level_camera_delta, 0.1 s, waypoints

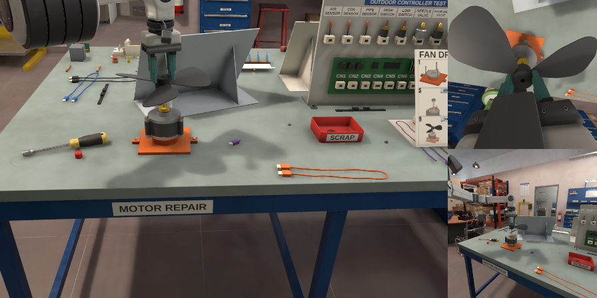R -154 390 1046, 0 100 0, 89 0 46, 40. Base. Camera 1479, 2 51 86, 100 -4 0

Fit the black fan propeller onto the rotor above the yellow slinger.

R500501500500500500490 B500500500
